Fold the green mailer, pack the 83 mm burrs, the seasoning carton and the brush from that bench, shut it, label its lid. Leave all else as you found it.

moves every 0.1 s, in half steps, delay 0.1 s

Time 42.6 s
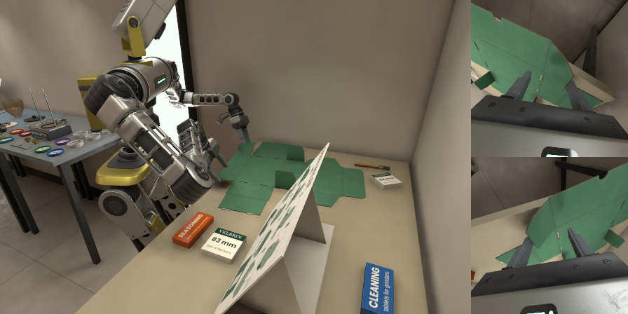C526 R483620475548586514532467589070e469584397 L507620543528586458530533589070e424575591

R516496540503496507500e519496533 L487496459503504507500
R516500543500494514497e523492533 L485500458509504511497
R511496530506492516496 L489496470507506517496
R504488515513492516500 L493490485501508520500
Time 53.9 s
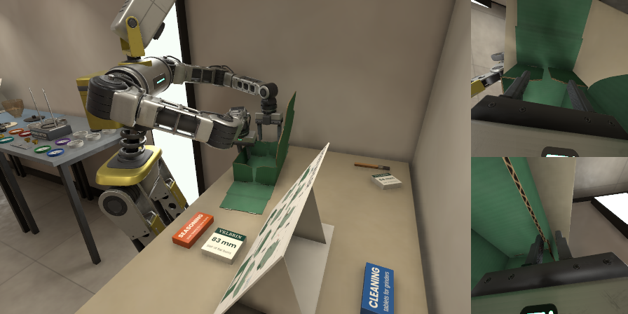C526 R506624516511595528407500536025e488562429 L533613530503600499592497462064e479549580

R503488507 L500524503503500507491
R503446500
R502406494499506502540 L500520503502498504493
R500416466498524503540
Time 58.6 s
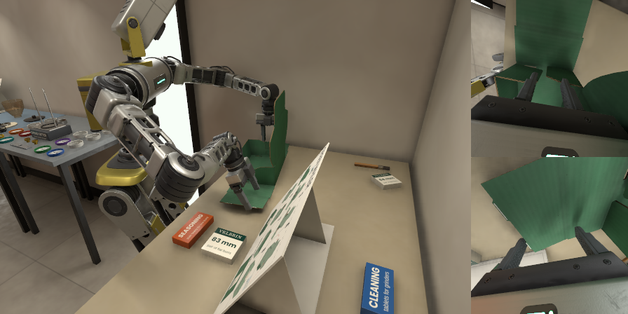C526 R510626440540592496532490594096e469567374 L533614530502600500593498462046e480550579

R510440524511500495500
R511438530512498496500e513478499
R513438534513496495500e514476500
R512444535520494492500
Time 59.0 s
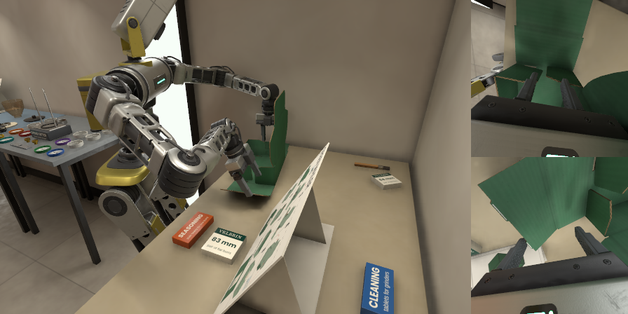C526 R512614444543590500533484593096e471563374 L533614530502600500593498462046e480550579

R510450534525494493500
R512458535526496494500
R512464535526498498500
R509480521517498500500
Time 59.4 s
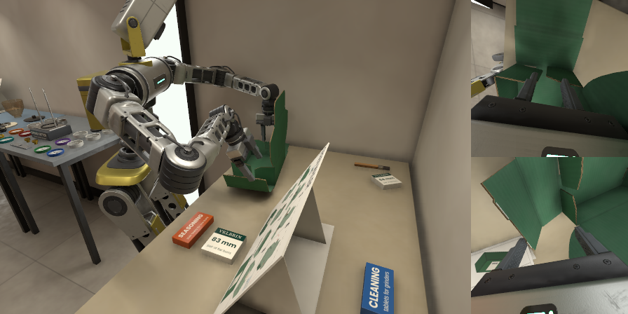C526 R514603451547587516529467590096e471561372 L533614530502600500593498462046e480550579

hold
hold
hold
R499532492509496509500
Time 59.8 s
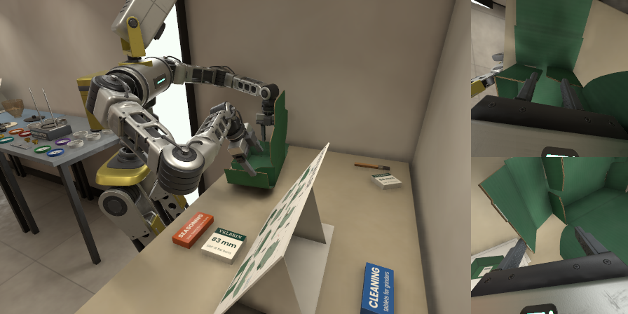C526 R515600454546585523528461588096e471561372 L533614530502600500593498462046e480550579

R498560486516490516500
R504570505515488520500
R513558534509488521500e514514522
R515512548508492513500e530502531
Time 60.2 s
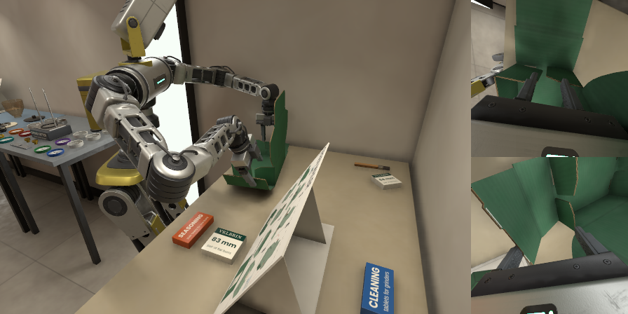C526 R514611453536587533528456586096e466563369 L533614530502600500593498462046e480550579

R517462549508498503500
R519442553502500501500
R523444560494500501500
R525460569490500503500
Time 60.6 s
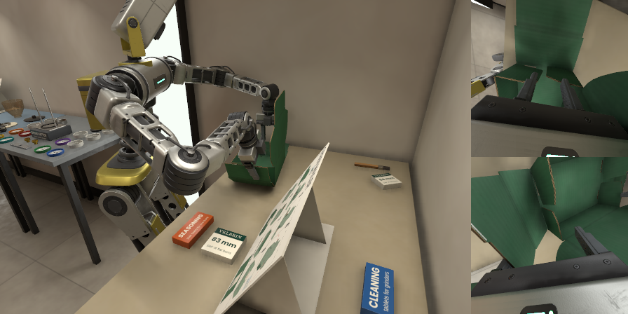C526 R518606463530588538527455585096e474562377 L533614530502600500593498462046e480550579

R525478569488500504500
R523492568489500502500
R520506565490500503500
R519516560491498506500e527490570
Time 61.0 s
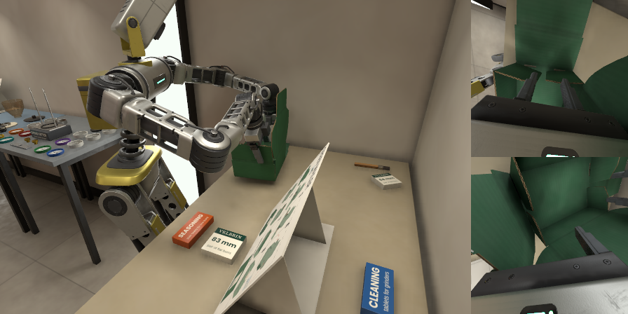C526 R522600476527592528529464589097e485559393 L534613531503600500593498463047e480549579

R521534564491498509500
R521544561492498511500 L491524506
R515532535492498511500
R514532536496496509500 L493522503
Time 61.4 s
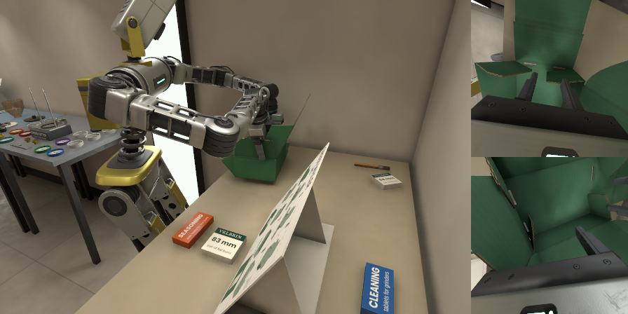C526 R524603484519597518531477592099e490557407 L533613530503600500593497462047e480550579

R516540540495496511500
R515534542497496508500
R512524538503498502460
R509522526508498499500
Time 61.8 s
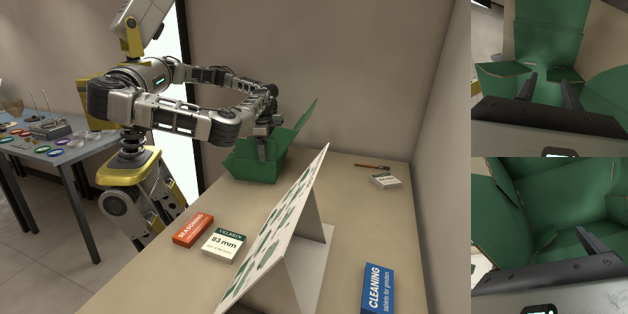C526 R525608484508600502532495595101e491555418 L533613529503600500592497462047e480550579

R506522519511496495460
R508504510500500500512 L505506506499500502500
L505506506
hold
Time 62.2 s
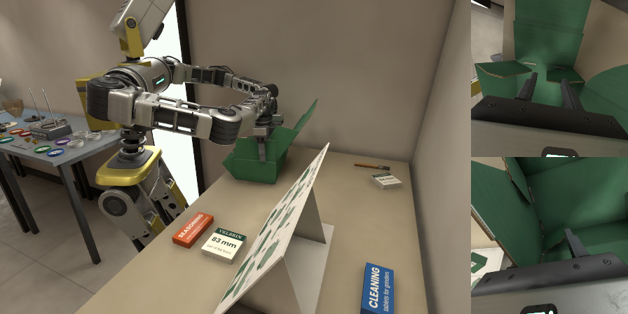C526 R524608481505600493532506595074e492554420 L534613530504600500592496462047e480550579

R504504505 L496510495
R504504505
L497510500
hold
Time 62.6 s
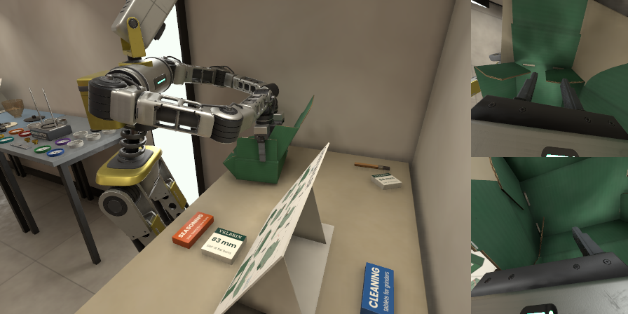C526 R524608482505600494532504595087e492554420 L534613530504600499593496462047e480550579

hold
hold
R505502503506500499508
R505500496511498495500
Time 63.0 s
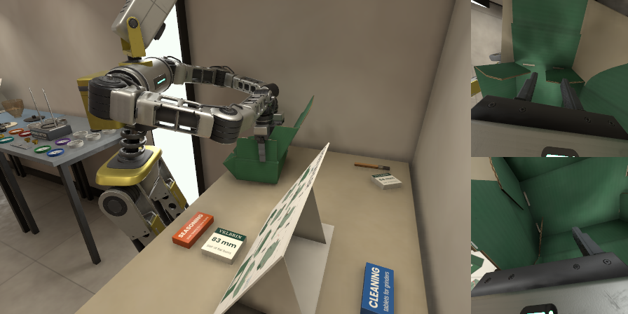C526 R524608482505600495532503595087e491554420 L534613530504600499593496463047e480550579

R503496485515494493500 L496510502
R504492481517494493500
R503492478519494491500
R495498462521496488500
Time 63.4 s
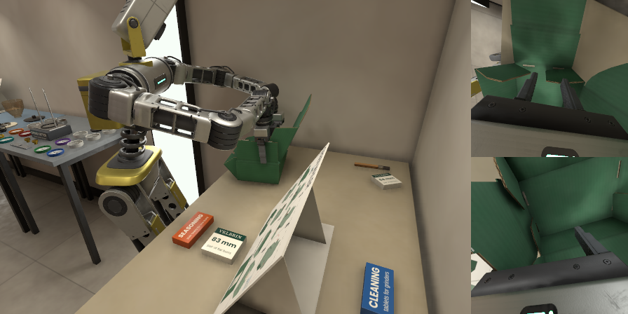C526 R525607480510599505529492595095e491556411 L534613530504600499593496462047e480550579

R487502445525500486500
R484512435526502484500 L499508502
R483524434523502484500
R480532437520502489500
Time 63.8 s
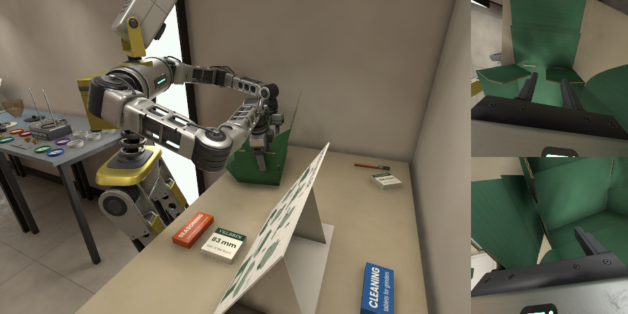C526 R523607469521595523526472592095e483560390 L534613530504600499592496462046e480550579

R483534441516502492500e439512423
R487522452513502495500 L502506501
R489498460510500497500 L503506500502496504500
R488450458503500500500 L504506501502494504500
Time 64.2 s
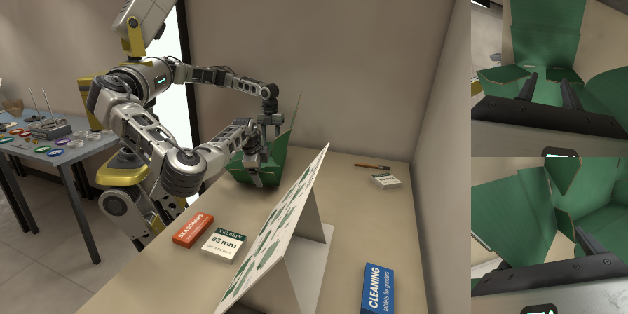C526 R519613456528589535525458587095e470564373 L534613530503600499592496462046e480550579

R489406460494498501500 L504506501502494504500
R490396493480490501500 L504506501501496506500
R488410531467480499460e570444547 L506506502499496504500
R481442555468464490460 L506506502500494503500
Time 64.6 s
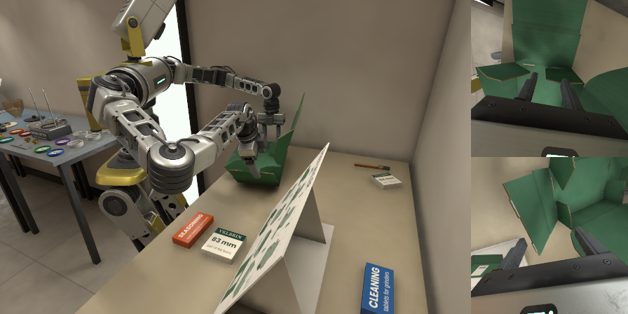C526 R516597450528591532521461590095e469555368 L535613529501600500594499465046e481550578

R471476563475448480461 L503506502502494504500
R465494564482442477500 L504506501502496504500
R465498564484442477500 L506506499502496504500
R464498565483442476500
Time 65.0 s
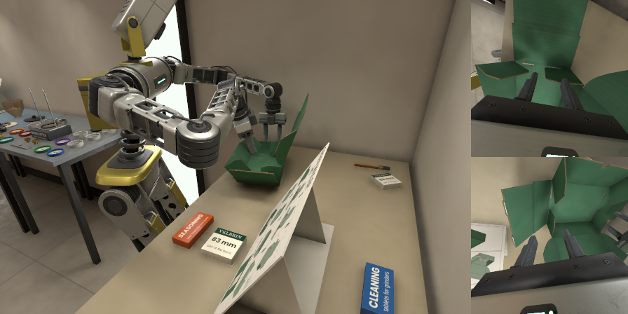C526 R510589462531592524484480597051e481549379 L536612529500600500595500468046e482549577

R464496565483442476500 L500508500500498503500
R464498565484442477500
R464498565484442477500e526480553
R464498565484444477500e526476557
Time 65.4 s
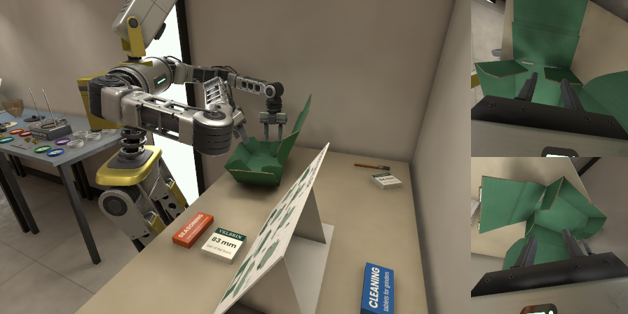C526 R502588477536589527441499581051e487548391 L537612529499600500595501469046e483549576

R464498565484444477500
R462506568483444476500
R462518571482448473495
R467550572483462469500
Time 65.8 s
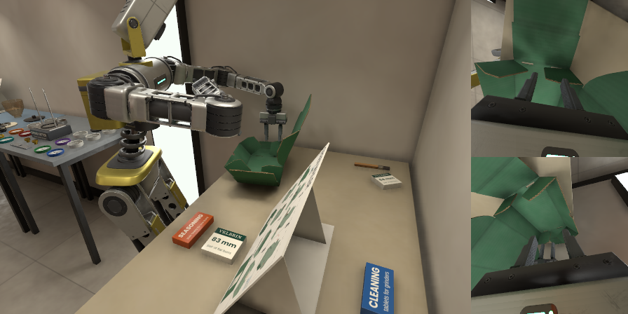C526 R493588492540586533414522547051e492543405 L537612529499600500595501469046e483549576

R472582571485478465500
R477600567488492465500
R481598558490498469500e475548609
R490560535495500482500
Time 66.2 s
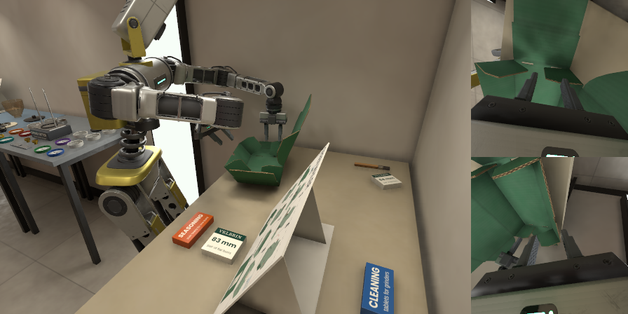C526 R486604507555578531416549525046e492549428 L537612529499600500595501469046e483549576

R498520510
hold
hold
hold
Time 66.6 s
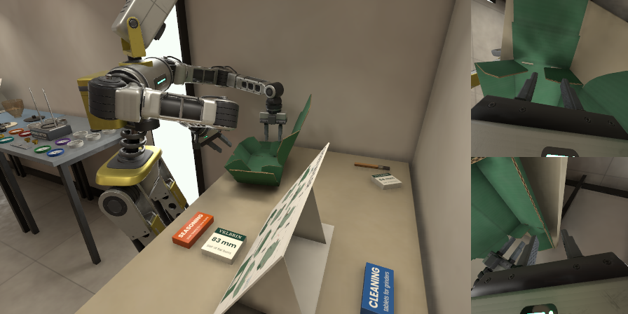C526 R485612512561573530421556524046e489553437 L537612529499600500595501469046e483549576

hold
hold
R500502500
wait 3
R522520496497500500500
R543540491494502501495
